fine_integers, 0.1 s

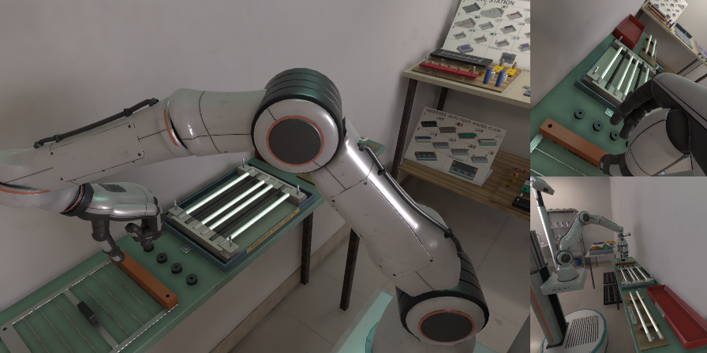R 603 187 971, 0 -1 -100, -4 -100 1, 43, tips 21 32 178, 33 105 181, 8 87 172, -14 57 94, -30 55 85. Base. Camera 2 470 1570, 53 -62 -58, -77 -64 -2
60257,18664,97147,31308,-553,45,4303,2083,3150,17820,3254,10463,18060,799,8704,17210,-1402,5747,9372,-3033,5546,8463,0,0,0

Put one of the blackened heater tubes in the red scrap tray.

60257,18664,97135,31308,-554,42,8755,2083,-1350,17620,2354,14663,17760,899,6104,11010,-1403,5753,9303,-3002,5550,8467,-2,-5,-3
